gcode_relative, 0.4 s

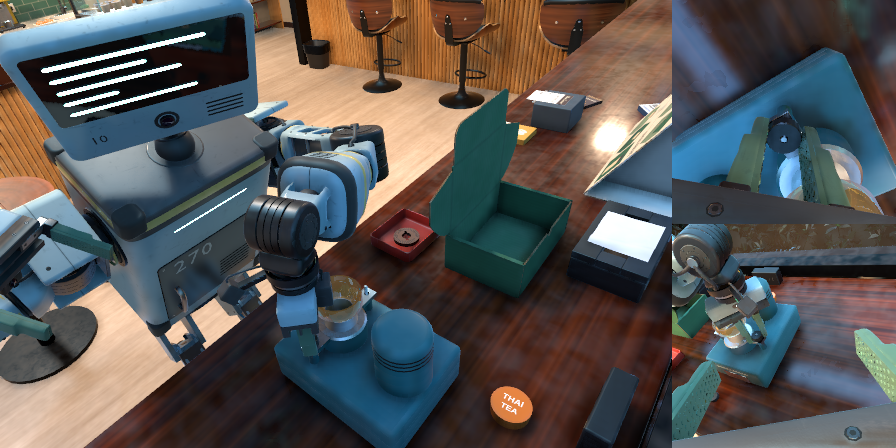R 344 -283 322, 77 49 -42, 51 -86 -7, 110. L 494 -81 133, 0 0 -100, -71 70 0, 26. Base. Camera 846 -325 650, -58 55 -60, 74 66 -12

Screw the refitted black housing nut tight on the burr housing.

T2 G91 G1 X0.0 Y0.0 Z0.0 A0.0 B0.0 C8.5 S35.7
